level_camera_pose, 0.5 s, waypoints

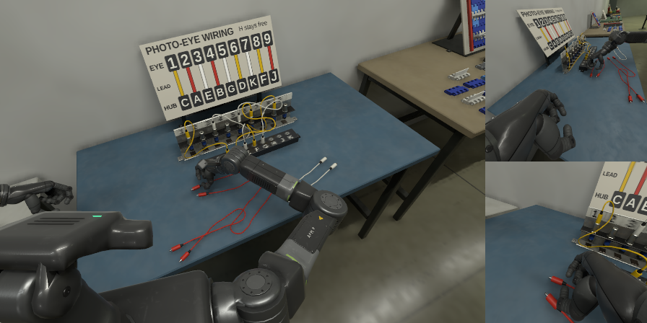R -199 753 581, -40 89 -23, -51 -1 86, 9, tips 17 30 106, 18 64 108, 6 43 74, -10 40 66, -22 39 59. L -562 623 403, 43 88 -18, -39 0 -92, 8, tips 17 -30 106, 18 -64 108, 6 -43 74, -10 -40 66, -21 -40 59. Base. Camera 785, -4 74 67, 100 6 0
R450688395460589477449499586009t500500500i500500500m500500500r500500500l500500500 L360656351543588482461500408008t500500500i500500500m500500500r500500500l500500500 B500500500

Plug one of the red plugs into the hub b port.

R445695395466588466450515586009t499500500r500500499 L359656351543588482461500408009t499501501i500499500r500499499
